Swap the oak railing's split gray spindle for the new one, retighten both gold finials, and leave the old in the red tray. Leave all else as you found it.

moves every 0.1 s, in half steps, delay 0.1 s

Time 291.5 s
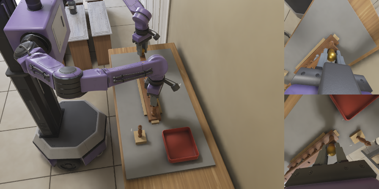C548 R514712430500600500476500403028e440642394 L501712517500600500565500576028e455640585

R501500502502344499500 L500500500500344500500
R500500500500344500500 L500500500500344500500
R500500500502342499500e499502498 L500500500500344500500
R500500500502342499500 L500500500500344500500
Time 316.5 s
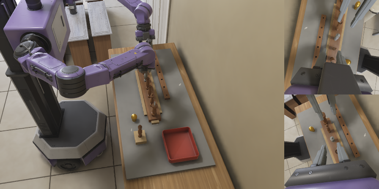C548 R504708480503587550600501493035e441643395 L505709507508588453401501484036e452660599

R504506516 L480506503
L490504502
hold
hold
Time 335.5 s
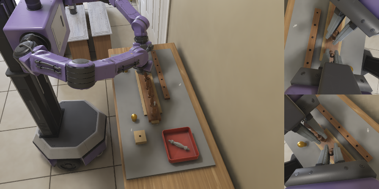C548 R506722491520587546592500461017e448643404 L503723501508588453401501484017e452667596

R498518501500472500500
R500520500500472500500
R500524500500470500500
R500526500500470500500
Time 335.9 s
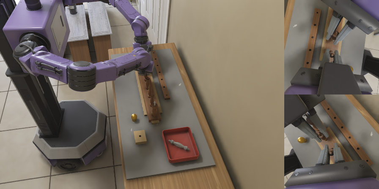C548 R506724491513587548597500475017e449646404 L503723501508588453401501484017e452667596

R501526502500470500500
R501526502500472500500
R501526502500474500500
R500526500500476500500
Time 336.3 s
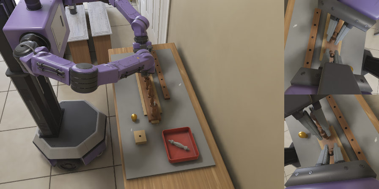C548 R505726491505587550600500490017e450649405 L503723501508588453401501484017e452667596

R500526500500478500500
hold
hold
hold
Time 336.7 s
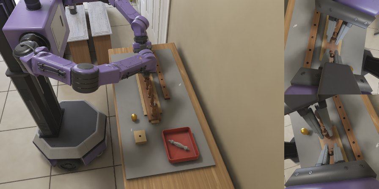C548 R505726491500586550600500501018e451650406 L503723501509588453401501484017e452667596

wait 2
R504520499
R504514499498498501500
R504508499
R504502499
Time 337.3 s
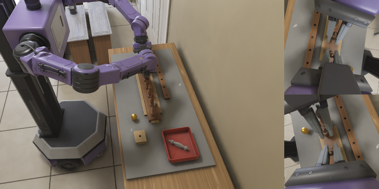C548 R505726491499586550600500503018e451651407 L503723501508588453401501484017e452667596

R504500499
hold
hold
R502498499
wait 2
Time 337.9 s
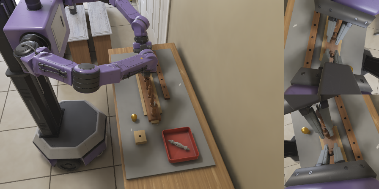C548 R505726491498587550600500504018e451650407 L503724501508588453401500484017e452667596

hold
R502500499 L498510501
L498502501
L498500501
R502502499500500500516 L498500501503500501517
hold
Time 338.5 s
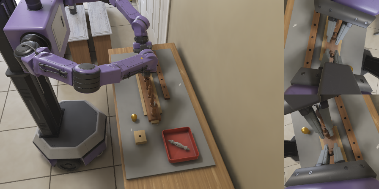C548 R505726491498587550600500504018e451650407 L503724501508588453401500484017e452667596

hold
L500500500
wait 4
R498500501
hold
hold
R498500501
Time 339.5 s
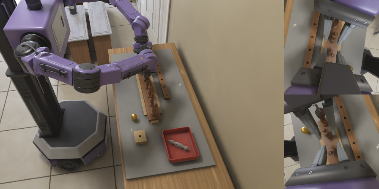C548 R505726491498587550600500504034e451650407 L503724501507588454401500484034e452666596

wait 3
R499470492 L500478504
R500438483 L499454509
R498404467 L501426515
R492392450 L505410519500500500512
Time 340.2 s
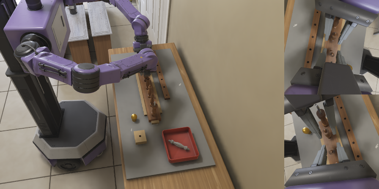C548 R505723490498587550600500504034e450649406 L503721502507588454401500484034e452665597

R480414422500502500500 L531420521
R468446397500506500500 L559442521
R459478377 L587472521
R455496367501508502500 L599498519
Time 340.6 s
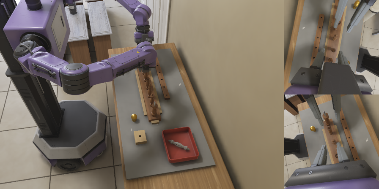C548 R503709480499587550600500502034e443643397 L506709505508588454401500484046e452660598

R452502364501506502500 L592530519
R450504365501506502500 L575560519
R450504365498506501500 L550586520
R451504367498506501500 L530598517
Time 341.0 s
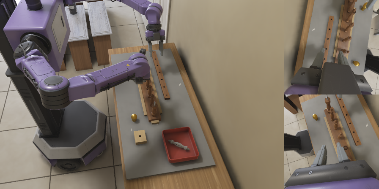C548 R496708459501586550600500498034e428645384 L521711508507588454401499485046e455660590

R455504378498506501500 L514590514
R461504395501506502500 L506572511
R472504423 L503548508
R481504449 L502530506
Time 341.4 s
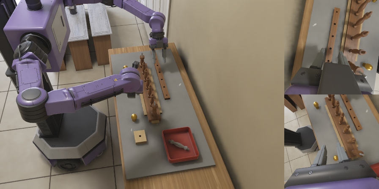C548 R489708440503586550600499495034e412650376 L524725510507588454401500485046e455667588

R490502472498502501500
hold
hold
hold
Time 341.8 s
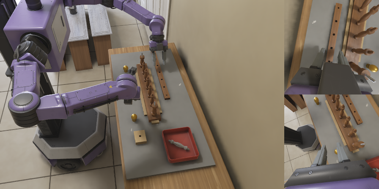C548 R486708433503586550600500494034e407652374 L525729511507588454401500484046e455669588

hold
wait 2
L500516494
L501530485
L502544476
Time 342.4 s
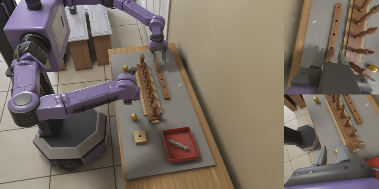C548 R486708433503587550600500493034e407652374 L525729510507588454401500484046e455669587

L503548473
L503550473
L502546476
L502534482
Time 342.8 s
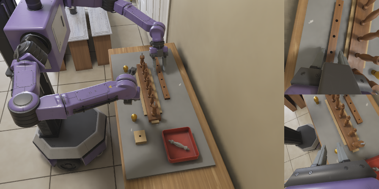C548 R486708433503587550600500493034e407652374 L525737507507588454401500484046e456672583

hold
hold
L499502498498500501460
L498500501498500501460
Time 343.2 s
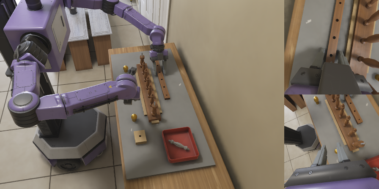C548 R486708433503587550600500493034e407652374 L525740505507588454401500484044e456674580

L498500501500500500471
L500500500500500500500
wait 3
L500490500
L500480500
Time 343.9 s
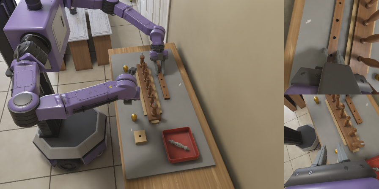C548 R486708433503587550600500493034e407652374 L525740505507588454401500485028e456674580

L500460500
L500448500
L500454500
hold
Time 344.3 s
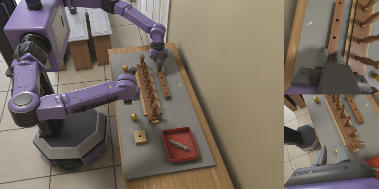C548 R486708433503587550600500493034e407652374 L525736505507588454401500484028e456672581

L499488503
hold
hold
L500498500
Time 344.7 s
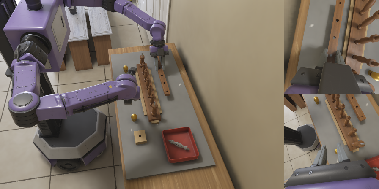C548 R486709433503587550600500493034e407652374 L525732505507588454401500484028e456671582

L500494500
L501472497
L499442492
L496412478
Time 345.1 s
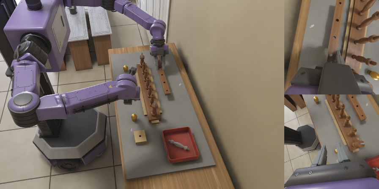C548 R486709433503587550600500493034e407652374 L525730505507588454401500485028e456670582

L491392459
L484386440
R500500500 L476392424
L460414410e507466461
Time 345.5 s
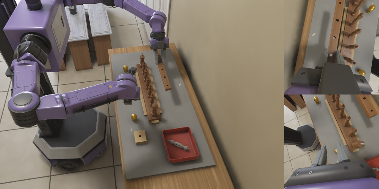C548 R486708433503587550600500493034e407652374 L524717500507588454401500484028e458663581

L445440399
L432466391
L428486392
L435502411
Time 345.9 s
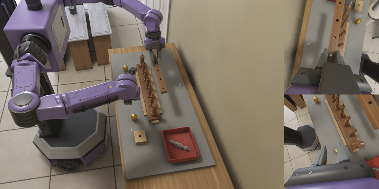C548 R486709433503587550600500493034e407652374 L516705483507588454401500484028e459658574

L451514437
L467516463
L482514481
L490508491
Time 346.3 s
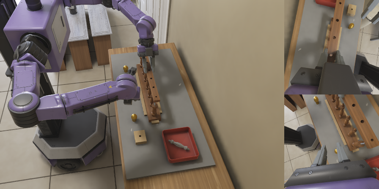C548 R486709433503587550600500493034e407652374 L509707473507588454401500484028e459659569

hold
L497500499
hold
hold
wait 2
